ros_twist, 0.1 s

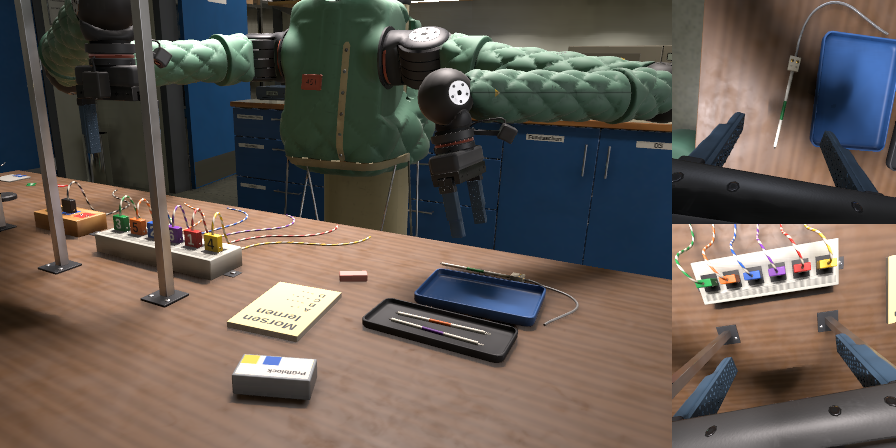R 873 5 213, 0 0 -100, 0 100 0, 110. L 613 486 84, 4 26 -97, 99 -17 0, 84. Camera 1497 659 347, -87 -41 -29, -43 91 0

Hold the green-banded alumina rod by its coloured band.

right_twist: {linear: {x: 0.000, y: 0.000, z: 0.000}, angular: {x: 0.00, y: 0.00, z: 0.00}}
right_gripper: {position: 0.110}
left_twist: {linear: {x: -0.001, y: 0.017, z: -0.095}, angular: {x: 0.07, y: -0.06, z: -0.03}}
left_gripper: {position: 0.044}
